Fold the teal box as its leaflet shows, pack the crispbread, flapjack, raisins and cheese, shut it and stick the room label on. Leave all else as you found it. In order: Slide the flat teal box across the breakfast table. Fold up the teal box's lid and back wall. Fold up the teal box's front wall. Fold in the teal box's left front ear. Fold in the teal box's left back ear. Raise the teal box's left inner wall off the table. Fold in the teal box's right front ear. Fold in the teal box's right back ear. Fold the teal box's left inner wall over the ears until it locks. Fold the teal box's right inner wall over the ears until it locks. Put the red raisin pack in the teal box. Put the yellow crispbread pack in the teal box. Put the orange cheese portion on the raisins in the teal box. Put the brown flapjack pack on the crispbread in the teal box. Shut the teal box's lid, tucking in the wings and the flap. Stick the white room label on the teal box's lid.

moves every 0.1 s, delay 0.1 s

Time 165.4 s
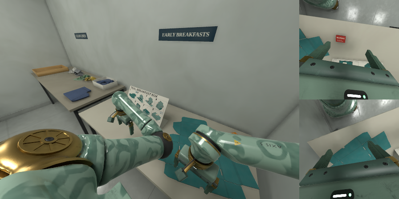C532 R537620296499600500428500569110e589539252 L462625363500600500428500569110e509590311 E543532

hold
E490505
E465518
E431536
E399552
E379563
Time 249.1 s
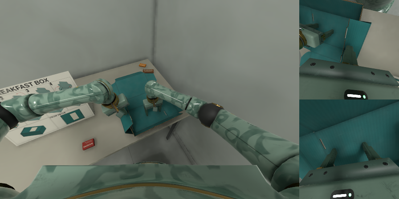C555 R506658331507598483406500465080e557590295 L466625317521597510412524459000e387571286 E500554

L491469497497500507500
L490469496497500507500
L493480498498500505500
hold
hold
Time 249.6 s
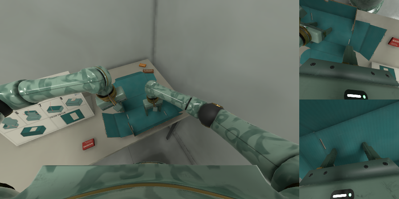C555 R506658331507598483406500465080e557590295 L463614315513599506410514458000e387562290 E500554

hold
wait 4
R504502497499492504500 L508501504499500502540
R507492499499484506500 L516502507498500504540
R510486503500481506500 L521501509497500505540
R512483505501481506500 L521501508497500505521
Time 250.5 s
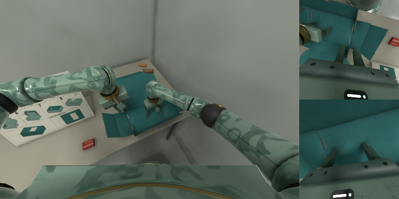C555 R508657330505599484411497455080e560591294 L466614316510599505410511458039e391562293 E500554

R515488507502481505500 L520503507498500505500
R518493510502480505500 L520506507498500505500
R521497512502480505500 L520511508498500504500
R522498512502481505500 L520516508499500503500
R522498511502481504500 L518523507
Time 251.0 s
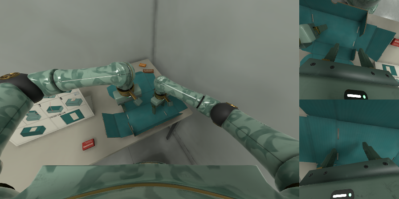C555 R517652335500599488435490424080e571589294 L477618321501600499410500457060e408562304 E500554

R522498511502481504500 L516530506
R522499512503481504500 L513536505e516527496
R521499511503482504500 L511536503e514527494
R514499506502488503500 L506524501
L502509500
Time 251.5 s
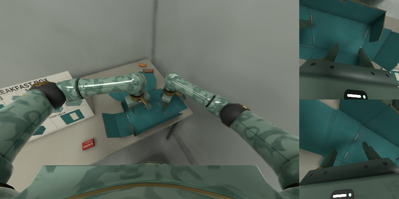C555 R527651341495599490462489408080e578589293 L484632324499600499410499457060e415571303 E500554

L500501500
R499500500 L500500500500500500500
L500500500
hold
hold
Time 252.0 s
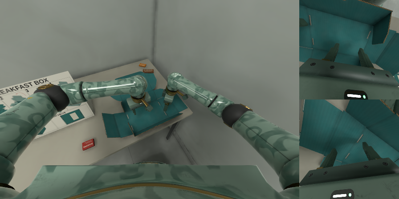C555 R528651341495599491466489407080e579589293 L485635324500600499410499457060e416573302 E500554

hold
R499500499 L500500499
L500500498
hold
R500500500
hold
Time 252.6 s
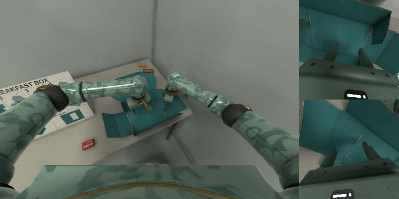C555 R528651341495599491466489407080e579589293 L485635324500600499410499457060e416573302 E500554

hold
Re496504498
Re492511493
R500500500e488516490
Re486517489
Re484517489
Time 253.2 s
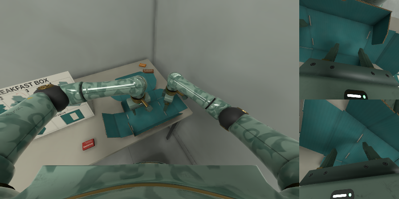C555 R528651341494599490466489407080e574594289 L485635324500600499410499457060e416573302 E500554

R501499500e487513491
hold
hold
R501500500501499500520 L500503500
R509498504503493502500 L500521500
